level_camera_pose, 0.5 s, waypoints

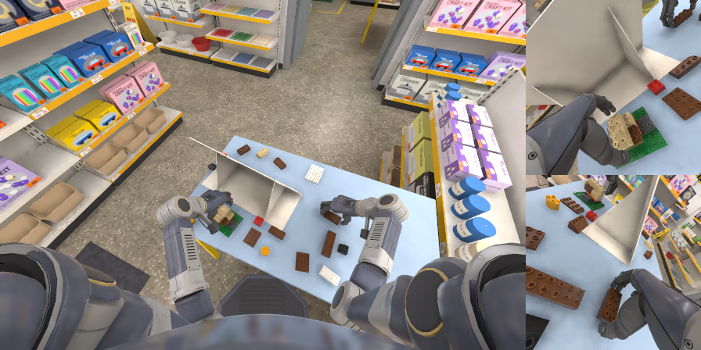R 283 732 288, 1 100 1, -82 0 57, 69, tips 15 5 124, 23 89 125, 6 89 125, -10 40 66, -21 39 59. L -158 677 289, -1 100 1, -55 0 -83, 76, tips 14 0 124, 23 -91 125, 7 -91 125, -10 -41 60, -22 -40 54. Base. Head 0 56. Camera 1513, 0 83 56, 100 0 0
R571683322501600501418500557069t500500500i500500500m500500500r500500500l500500500 L461669322499600501445500417076t500500500i500500500m500500500r500500500l500500500 B500500500 E500500

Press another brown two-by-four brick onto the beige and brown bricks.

R571683322501600501418500557046t500507501i501495500m500492500 L461664322499600501445500417075t500499500i500499500m500499500r500500506l501501505
